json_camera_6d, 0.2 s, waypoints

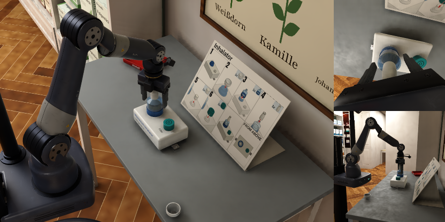R -46 -39 1649, 1 73 68, 86 34 -38, 77. Camera 1217, 0 -73 -68
{"arm": {"position": [-0.046, -0.039, 1.649], "rotation": [0.509, -0.591, 0.626, 0.861, 0.342, -0.377], "gripper": 0.077}}

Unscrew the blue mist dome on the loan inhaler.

{"arm": {"position": [-0.046, -0.039, 1.649], "rotation": [0.509, -0.592, 0.625, 0.861, 0.342, -0.377], "gripper": 0.047}}
